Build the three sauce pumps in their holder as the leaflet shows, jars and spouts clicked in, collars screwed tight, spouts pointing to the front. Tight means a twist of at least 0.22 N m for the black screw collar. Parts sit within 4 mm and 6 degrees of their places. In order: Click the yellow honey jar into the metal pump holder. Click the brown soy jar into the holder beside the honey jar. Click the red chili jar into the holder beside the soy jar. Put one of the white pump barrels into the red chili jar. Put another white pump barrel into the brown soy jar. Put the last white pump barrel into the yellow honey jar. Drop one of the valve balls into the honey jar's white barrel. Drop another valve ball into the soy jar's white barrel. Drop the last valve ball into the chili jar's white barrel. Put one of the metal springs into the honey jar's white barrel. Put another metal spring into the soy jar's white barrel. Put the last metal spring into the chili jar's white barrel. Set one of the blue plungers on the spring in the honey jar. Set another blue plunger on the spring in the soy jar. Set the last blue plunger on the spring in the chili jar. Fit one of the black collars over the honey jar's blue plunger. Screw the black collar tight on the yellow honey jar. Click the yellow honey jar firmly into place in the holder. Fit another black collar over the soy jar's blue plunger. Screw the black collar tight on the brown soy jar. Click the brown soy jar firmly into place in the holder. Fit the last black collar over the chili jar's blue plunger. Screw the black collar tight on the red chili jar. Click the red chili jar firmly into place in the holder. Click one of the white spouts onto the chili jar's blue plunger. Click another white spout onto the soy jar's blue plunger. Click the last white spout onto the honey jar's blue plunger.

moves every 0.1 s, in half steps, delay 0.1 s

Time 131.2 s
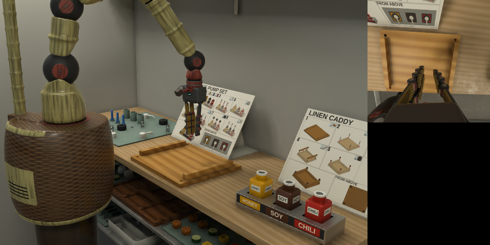C516 R509626669500600499567499426026e444476653

R439508598
R439508598
R439508598
R441508598
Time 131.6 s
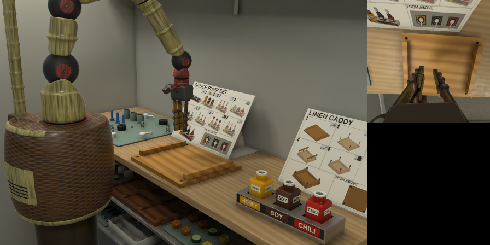C516 R496628690500600499567499426026e439476663

R441508598
R439508598
R439508598
R441510598
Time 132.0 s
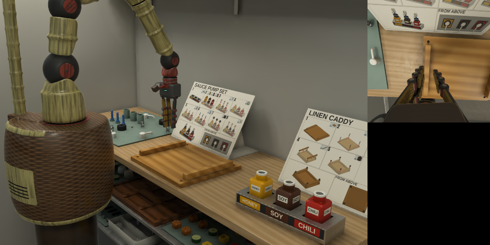C516 R484631710500600499567499426026e434477673

R441510600
R441508600
R441508598
R441508598
